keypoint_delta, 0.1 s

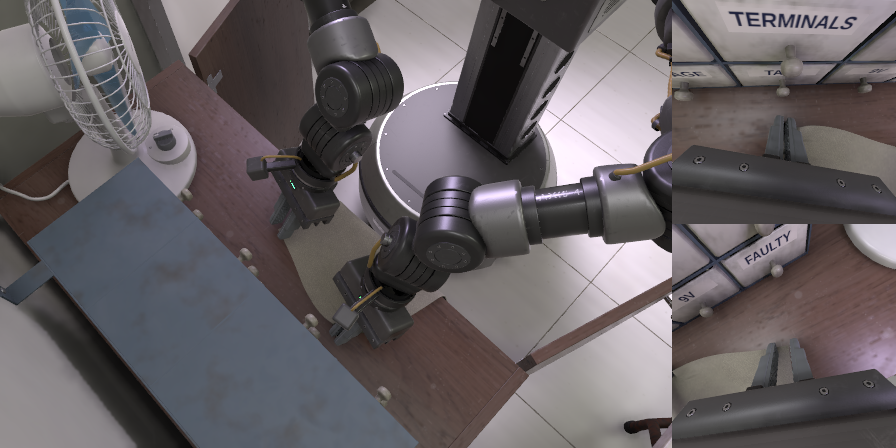R -96 819 365, -41 88 -22, -47 0 88, 18. L -5 826 197, -44 86 -25, -49 0 87, 4. Camera 1642, -1 91 41, 100 2 0

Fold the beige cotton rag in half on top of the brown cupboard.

R499508500500500499500500499 L500503500498500503502500495
